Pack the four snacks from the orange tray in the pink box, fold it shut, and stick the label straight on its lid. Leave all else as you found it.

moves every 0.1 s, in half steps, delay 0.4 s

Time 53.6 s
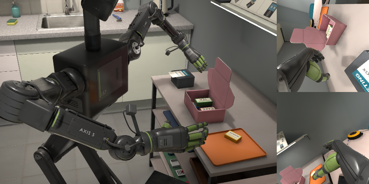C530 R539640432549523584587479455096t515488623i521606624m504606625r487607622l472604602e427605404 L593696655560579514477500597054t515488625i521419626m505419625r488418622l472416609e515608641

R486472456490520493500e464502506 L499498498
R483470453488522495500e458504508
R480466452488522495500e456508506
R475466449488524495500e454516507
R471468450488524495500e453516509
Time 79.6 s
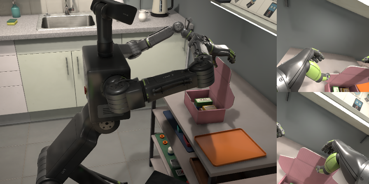C530 R609659595535589528590459518058t515510625i521583625m504583625r487584622l472585609e561630499 L601664643536561430411500455054t515488625i521419626m505419625r488418622l472416609e494669656

hold
hold
L496496495
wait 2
L498498499
hold
L498502499t500495500i500505500m499505501r500505500l500504500
L497512497m499505501
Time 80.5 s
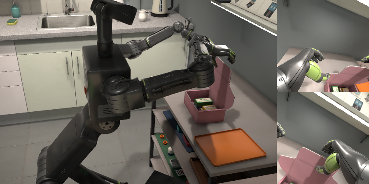C530 R609659595535589528590459518058t515510625i521583625m504583625r487584622l472585609e561629499 L601664643536561430411500455054t515488625i521419626m505419625r488418622l472416609e493668656

L497530497t500495500i500505500m500505500r499505500l500504500
L498552499t500496500i500505500m500505500r499505500l500504500
L499566498t500495500l500504500
L499572498500498500500t500496499i500503499m500502499l500503500
L498564499t500498500i500501500l500502500
L497546497
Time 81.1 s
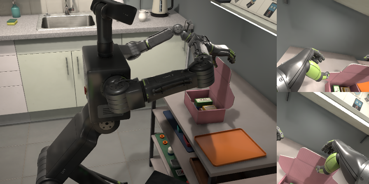C530 R609659595535589528590459518058t515510625i521583625m504583625r487584622l472585609e561629499 L601671643536562430411500455042t515482625i521426626m504425626r487425622l472422609e492672656

L499526496
L499510496
Lm500500501
hold
hold
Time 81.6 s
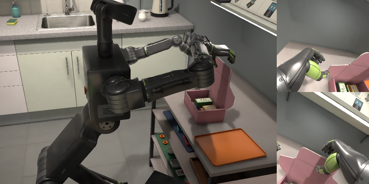C530 R609659595535589528590459518058t515510625i521583625m504583625r487584622l472585609e561629499 L601686643536561430411500454036t515479625i520428626m504428625r487427622l473425609e489678654

R499506498t500505500i500494501m500495500r500495499l500496500
R501514498500502500500
R504522499m500495500r500495500l500496500
R506526498500502500500t500504500i500494500m500495500r500495500l500496500
R503522497t500504500i500493500m500495500r500495500l500496500
R501510498502502499500t500504500i500493500m500495500r500495500l500496500
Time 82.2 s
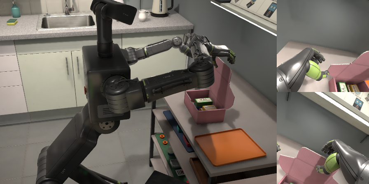C530 R610661595535589527590459517050t515514625i521578626m504579625r488580621l472582609e562630500 L601687643536561430411500454036t515479625i520428626m504427626r487427622l473425609e489678654

Rt500505500i500493500m500495500r500495500l500496500
Rt500505500i500493500m500495500r500495500l500496500
R497498497499500498500t500505500i500493500m500495500r500495500l500496500
Rt500506500i500493500m500495500r500495500l500495500
Rt500506500i500493500m500495500r500495500l500495500
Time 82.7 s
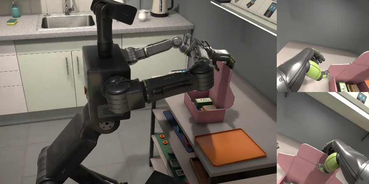C530 R611665595536589528590459516036t515519625i521569626m504572625r488572621l472576609e562633500 L601687643536561430411500454036t515479625i520428626m504427626r487427622l473425609e489678654

Rt500506500i500492500m500494500r500495500l500495500
R497498497501500498500t500506500i500492500m500494500r500495500l500495500
Rt500506500i500493499m500494500r500495500l500494500
R499498496t500506500m500494500r500495500l500494500
Rt500501500m500494500r500495500l501494500
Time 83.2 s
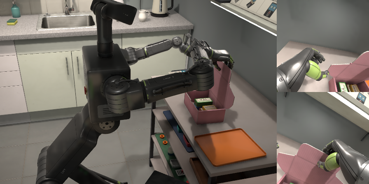C530 R611665595537589527590458516015t515529625i521556626m504562626r488563621l472568609e562633500 L601687643536561430411500454036t515479625i520428626m504427626r487427622l473425609e489678654

R497498497m500494499r500495500l501494500
R493500498t500507498i500497499m500499499r500491500l500490500
R491502496499500498500t501515496i500494498m500499499r500491500l500491500
R486504496t502521493i499490496m500498498r500494500
R486506494501500498500t502521492i499488495m500497498l501498499
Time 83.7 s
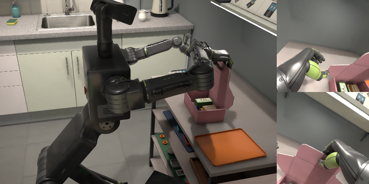C530 R611665595537589528589458516006t515532625i521552626m504553625r488556622l473559610e562634500 L601687643536561430411500454036t515479625i520428626m504427626r487427622l473425609e489678654

R486508496501500498500i499488495m500497499r501496498l501497499
R486512496500500494500r501495498
R486518494503500487500e501506498
R484526494505502480500r501495498e502512499
R486536494505502474500l501497499e503524503
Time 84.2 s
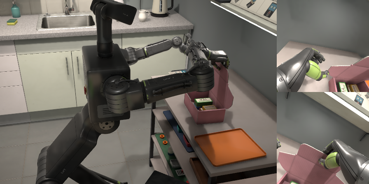C530 R607666594539588528588455516000t515537624i521550625m504551624r487549622l472552610e562634499 L601687643536561430411500454036t515479625i520428626m504427626r487427622l473425609e489678654

R488546495507502465500e502534508
R491556496507502459500
R493566496508502454500
R497562497509502452500
R497554497511500451500t502520493i499490496r501494497e490558532
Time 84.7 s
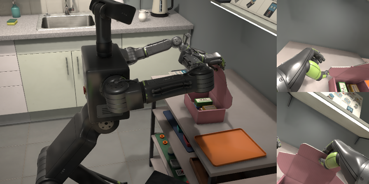C530 R604668594558575532575436514000t516538623i521551626m504551624r487550623l472552610e563636499 L600687643536561430411500454036t515479625i520428626m504427626r487427622l473425609e489678654

R497556497510500454500e488572530
R499556496509500458500e485592521
R501550496507500467500e484590511
R499526496504498491500i499487495r502492497e493546498
R497500497499498513500
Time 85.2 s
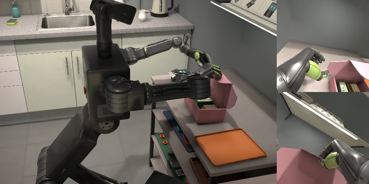C530 R603677594586537536537407507000t515537624i521551626m504554625r486553623l472550609e561651505 L601687643536561430411500454036t515479625i520428626m504427626r487427622l473425609e489678654

R496486495496500524500
R496482495496500524500
R497488497499500517500 L498496499
Rt502519492m501497499r501495498
hold
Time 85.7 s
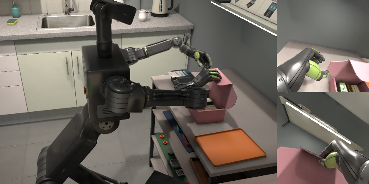C530 R603678594589527536527404506000t515538624i520552626m504554625r487553623l472550610e561658504 L601687643536561430411500454036t515479625i520428626m504427626r487427622l473425609e489678654

hold
R499496496500500506500t501510497i500494498m500499499r500498499l500499500
R496490495499500513500t500500501i500499500m499500500r500499500l499500500
R493480496498500523500t500498500i500502500m499502500r500502500l499502500
R486470496496500530500t500497499i499507501m500504500r500505500l500504500e506470486
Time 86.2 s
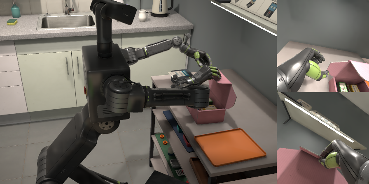C530 R603677594587534536534406507000t515538624i520551626m504553625r487553623l472550609e562657503 L601687643536561430411500454036t515479625i520428626m504427626r487427622l473425609e489678654

R477462494495500528500t500491499i500516499m500510500r499517500l501512500e506462490
R469458492496500524500t500482499i500525498m500514500r501516499l500522500e504462493
R459456487497500519500t500488500i501518498m500514501r502510499l500517500
R460458476500498516500i501508500r501506499l501508500
R477466455508498521500i501500501l501504499
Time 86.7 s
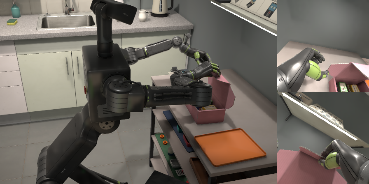C530 R600671593578551535552415509010t515533624i519557627m504558625r486560623l472555610e563650500 L601687643536561430411500454036t515479625i520428626m504427626r487427622l473425609e489678654

R498474434516498527500
R517484414522498533500m500501500e509504400
R529494405525496539500l500501500e500506384
R537506409525496539500e491518380
R542520420525496539500e483526395
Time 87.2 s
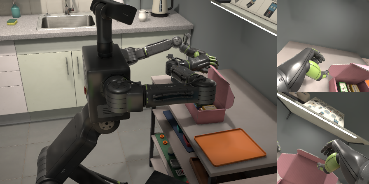C530 R593662582563566541570429505037t515521624i521573626m504572626r487573622l473574609e565646489 L601687643536561430411500454036t515479625i520428626m504427626r487427622l473425609e489678654

R546530429528498540500e477526405
R549540436528498540500e474528422
R550546440527498538500e472528431
R552554442525500539500
R554560449525500537500
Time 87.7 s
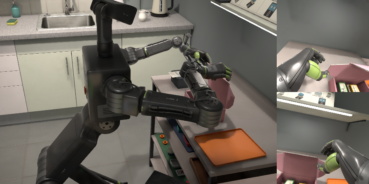C530 R602667562538572557590457495037t515521624i521573626m504572626r487573622l473575609e562650459 L601687643536561430411500454036t515479625i520428626m504427626r487427622l473425609e489679654

R553560458524500533500
R539550468518500526500
R525534478511500518500
R512516490507500509500
hold
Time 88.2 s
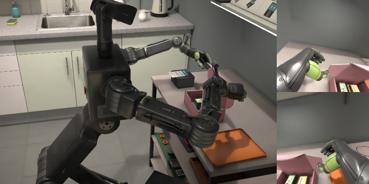C530 R617683548511564576599496489037t515521624i521573626m504572626r487573622l473575609e556658445 L601687643536561430411500454036t515479625i520428626m504427626r487427622l473425609e489678654

hold
hold
hold
hold
R494496508t500504501i500494500m500494500r500494500l500495500 L501498487t500494500i501506500m500506500r500506500l500505500
R491496519 L504496476501500502500
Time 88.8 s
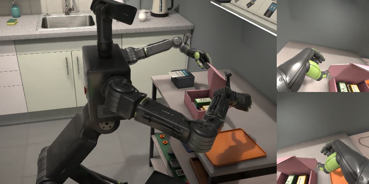C530 R619686547507562578599502489037t515521624i521573626m504572626r487573622l473575609e555659444 L601687643536561430411500454036t515479625i520428626m504427626r487427622l473425609e489678654

R488496532500502500500t500505500i500494500m500494500r500494499l500495500e514500527 L506496463501502502500t500494500i500506500m500506500r500506500l500505500
R487496541500504500500t500506500i500494500m500494500r500494499l500495500e519498536 L508496456501502502500t499494500i500506500m500506500r500506500l500505500
R485494544500506500500t500506500i500494500m500494500r500494500l500495500e517504539 L508498456499500502500t499495500i500506500m500506500r500506500l500505500
R487492537500508500500t500505500i500493500m500494500l500495500 L506498463499496502500t500495500i500507500m500506500r500506500l500505500
R489494522500514500500t500505500i500493500m500494500r500495500l500495500 L501496475501490502500t500494499i500507499m500506499r500506500l500505500
R492496508500518500500t500505500i500493500m500494500r500499500l500495500 L498498486500484500500t500494499i500507499m500506499r500506500l500505500
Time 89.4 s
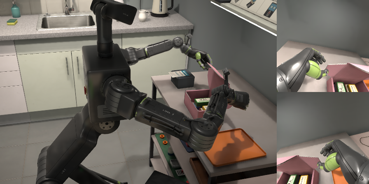C530 R617686552508562578599502488026t515525625i521566626m504566626r487566622l473569609e557659449 L602687637535562430411499455023t516472625i521435626m504434626r487434622l473431609e490679653

R494498502500520500500t500506500i500493500m500494500l500495500 L496496495502480499500t500495500i500506500m500506500r501506499l500505500
R494498500500520500500t500506499i500494499m500494499l500495500 L496498495502478499500t501500500i500504500m500505500r501501499l500506500
R494498500499520498500t500506500m500499499r500501500l500495500 L496498495500478500500t501498500m500502500r501503499l500507500
R496498499499522498500t500503499i500496499m500497499r500499500l500491500 L496500495500478500500t501493498i500502499m500500499l500508500
R494498500500522500500t501509497i500495498m501495498l500492500 L495500495500478500500t501487496i499504498m500501499r500503499
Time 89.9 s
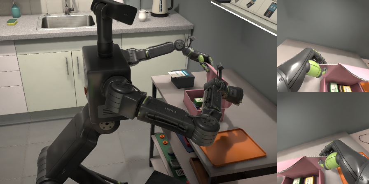C530 R615685559518562576597502476007t515534625i521555626m504557626r487560622l473561609e559662456 L604687631540562433415498447005t514465624i521446625m504444625r487442623l473439609e489680653

R490500501500522500500t502513495i499491497m501493497r500497499 L490500493501478502500t502484494i499505497m500503498r500504498
R478500502500520500500t502515495e506502529 L480500489501478502500t502485495r500505498
R468500505500522500500i499492497m500493497e507502531 L470502483500476500500i500505498m501505498
R461500509500526500500 L466502476500472500500r501505498
R459500516499528498500 L467502470500468500500
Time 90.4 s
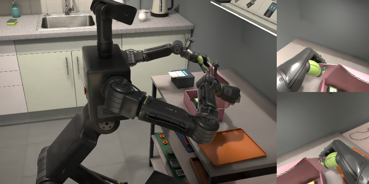C530 R615685559533562571590501457001t515537625i521550625m504555626r487561622l472550609e561665462 L603686631554562443428499431001t515464624i521450624m504446625r487441623l472449610e487682653

R460500522499528498500 L469504465502468499500t501488496i499506498e509524481
R461502525501524496500 L474504460501472498500
R464504527502516493500i499490496 L476504459500482494500i499508496r500501500
R466504528502506491500 L478508458500492492500
R468508526503500489500m501498499 L480512458502498491500t499489496i500508497m500501499
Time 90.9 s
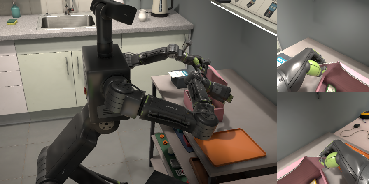C530 R607685561549562561578500437000t515539624i521551626m503554626r487559621l473549609e562667474 L596686627567562459448500414000t516461624i521449625m505447625r488444621l473450609e485688651

R469512523503498487500 L480516458503502487500
R470518519503498482500e485538521 L479522462503504482500
R467524516504498478500t499513495m500498499e478554517 L476528467505504480500t496490497
R465532510503496474500e475560507 L473536472506504476500
R465536502505496472500t496515494e472560497 L471544477505504474500
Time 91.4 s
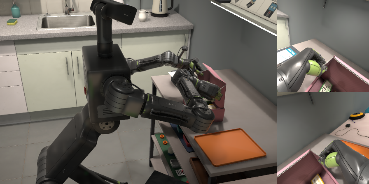C530 R599687567561556556570495429000t517538625i520553626m504550624r487558621l473549609e561671484 L590687619577556470461505408000t517461624i521445625m505448624r488446621l473450609e483695646

R466540497505494472500e469560492 L472548483505504474500
R470542496505494472500e468556488 L474550489505506474500
R474544495505496472500e466554489 L477554492507506473500e437530470
R478544496505496472500t496515494e464550489 L478554496506504476500t496489496i498512496m500500501
R485536498504496476500e470540490 L483546499505502480500
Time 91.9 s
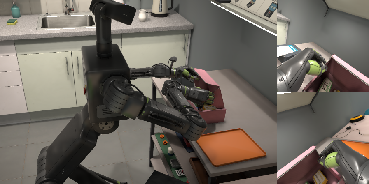C530 R590694567574536557566480428001t518536625i520555627m504549624r487558621l473549609e554686485 L582694615590535473465520409001t517462624i522444626m505448624r488446621l473450609e467704642

R489528499501496483500e477528492 L489540497504504486500m500502499e467530455
L495528497
R499504502
hold
hold
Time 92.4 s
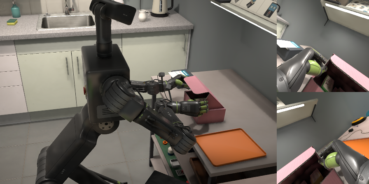C530 R585703565579515559561469427000t515536625i520553626m504549624r487558621l473549609e546698483 L577703614595514473470532410002t516463625i522443626m505448625r488446621l473450609e454712632

Rt499508498i500494498 L499512496t496491497m500501500
Rt501500500i500499500 Lt496492497i499511496m499500500
Rt500498500i500502500m500502500r500502500l500502500 Lt497493497i499510496m500499500
Rt500497499i500507500m500505500r500505500l500505500 Lt498494498i499510497m500500499
R502498501498498499500t500492499i499514500m500513501r500510500l499511500 L501510496501502504500t498494498i499509497
R502498501t500479499i500526497m500521501r500519501l500527500 Lt498494498m500500501
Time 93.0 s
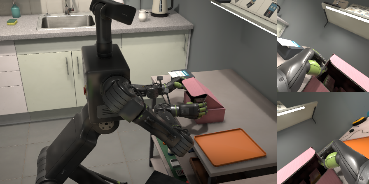C530 R585704565579515559561469427001t515535625i520553626m504549624r487558621l473549609e546698483 L577704615595513473470532410002t515463625i522443626m504448625r488446621l473450609e453713630

Rt500480500i501525496m500524501r500521501l499525501 Lt498494498m500500501r500499500
Rt500488500i501516499m500519501r500512500
Rt500497500i501505501l500510499 Lt499494498i499507498
Ri501499502
hold
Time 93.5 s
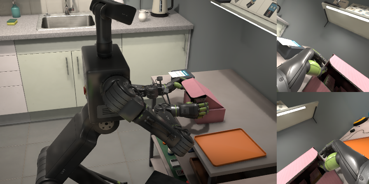C530 R585704566579515560561468428036t515519624i519573625m504567625r487575622l472569610e546698483 L577704615595514473470532410004t515465625i522445626m504448625r488446621l473450609e453713630

hold
hold
Re493508496
R491502496e482520495
R479506493e475528492
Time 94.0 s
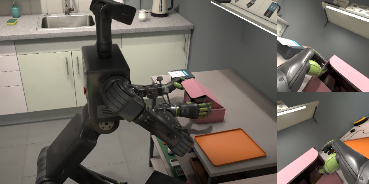C530 R585704566578515560561468428054t515512624i521581626m504581625r487582621l472584609e546698483 L577704614595514472469532410004t515465625i521445626m504448625r488445621l473450609e453713630

R470506488e469530486
R463506479498498501500e466530476
R466498462492494502500e471522450
R481484439484488502500e478510413
R497458437478482502500e494486404
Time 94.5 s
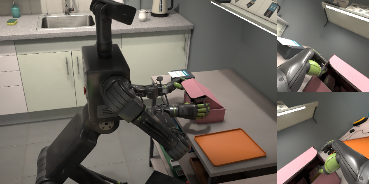C530 R581705564578515560562468428054t515512624i521581626m504581625r487582621l472584609e541703481 L577704614595514472469532410004t515465625i521445626m504448625r488445621l473450609e453713630

R509430458474480503500e521460426
R516412489474480503500e544446463
R517406516472480504500e554442493
R508416543468476505500e555444520
R496440568462472506500e552448546
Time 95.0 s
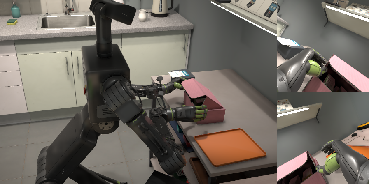C530 R577698552570528566571459442054t515512624i521581626m504581625r487582621l472584609e538702461 L577704614595514472469532411004t515465625i521445626m504448625r488445621l473450609e453713630

R488462582460472507500e547452564 Lt500494499r500499500
R486474589460472507500e543450573
R485488596460472507500e538450577
R487508601460470507500e527454582 Lt500493498
R489518593464472506500e521454569
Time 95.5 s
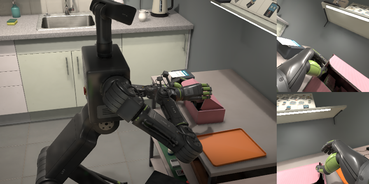C530 R577680568550555567584449480054t515512624i521581626m504581625r487582621l472584609e552688469 L577704614595514472469532411004t515466625i521445626m504448625r488445621l473450609e453713630

R491518571472480504500e516458556
R495512543484488502500e508474535
R498506515494494502500
hold
R499498496500500500500
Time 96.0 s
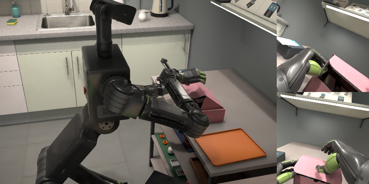C530 R574683590533576556587452514054t515512624i521581626m504581625r487582621l472584609e560675488 L577705614595514472469532411004t515466625i521445626m504448625r488444621l473450609e453713630

hold
hold
R498508494500502500500 Lt499497499i500503499
R496518493 Lt500499500i500499500
R496520493 Lt500502500i500498500m500498500r500498500l500498500
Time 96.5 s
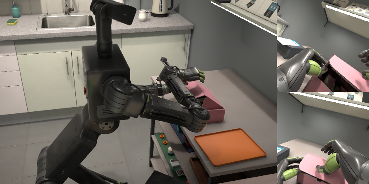C530 R573684593531578554587453518054t515512624i521581626m504581625r487582621l472584609e560674490 L577705614595514472469532411004t515466625i521445626m504448625r488444621l473450609e453713630

R496518493502502499500 L498504499t500504500i500496500m500495500r500495500l500495500
R496510495 L487506497t499510499i500486500m500488500r500490500l500488500
L476506494t499511499i500487499m500486501r500490500l500485500
R497498497499500498500 L463506496501502502500t500505499i500492499l500490500
L458504506503504503500i500499499r500497501l500492500e454488505
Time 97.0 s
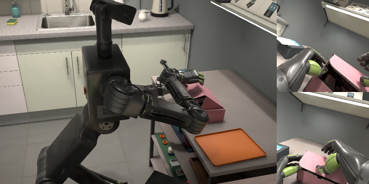C530 R573688592532578554587453516054t515512624i521581626m504581625r487582621l472584609e559676489 L577705614595515472469532411009t516468625i521442626m504446625r488442621l473447609e453713630

R499498498 L459494530507510509500t500498500l500495500e447470525
L470480554510518514500r500499500e456444558
L504468557511524518500
R499498498499500498500 L542462544511526518500
L571462530511524518500e575424581
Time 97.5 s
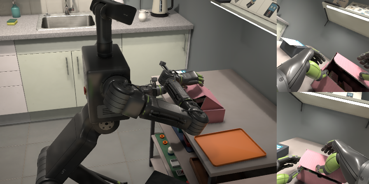C530 R573688591533578554586452516054t515512624i521581626m504581625r487582621l472584609e559677489 L567707617593519469464533413029t515476624i521431625m504432626r488432622l473431610e443709633

L588464519513522517500e589440556
R499500496502500499500 L586466509513522517500e591442543
L573472500511520518500e583438535
R497502497 L565480494512522520500e579434530
R498502499 L556486486512522520500e575432523
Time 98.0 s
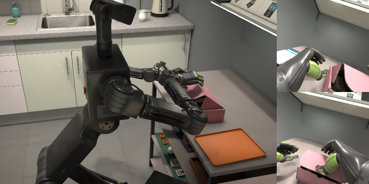C530 R573688591534578553586452516054t515512624i521581626m504581625r487582621l472584609e559677489 L582699627578540451438534429028t515475624i521431625m504432626r488431621l473430609e454689654

R498502499499500498500 L547490481512522520500e569428516
R498500499 L541492476513524517500e567426510
R497500497 L537494477511522516500e561432504
L531498477508518514500
R499500498 L529496477510516514500
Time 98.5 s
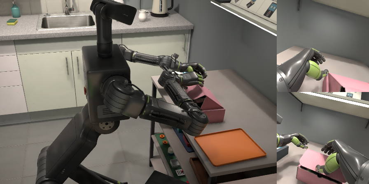C530 R573689591534577554586451516054t515513624i521581626m504581625r487582621l472584609e558677489 L596696625560556443421528445028t515475624i521431625m504432626r488431621l473430609e475672661

L529498477510516514500e554446487
R498500499 L534502467511520516500e562472476
R497502497501500498500 L544516448512526520500e577500462
L550522434514532521500e587518447
L555528422514534521500
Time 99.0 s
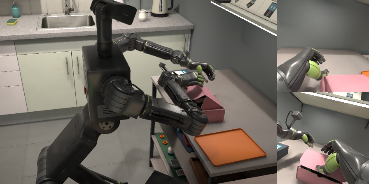C530 R573690591534577554586451516054t515513624i521581626m504581625r487582621l472584609e558678489 L604697620541568439410521462028t515475624i521431625m504432626r488431621l473430609e491655660

R499498498t499499500 L553534421514534521500
L538544437511526518500
L521546465507514510500
L507540488505506503500
L499528496
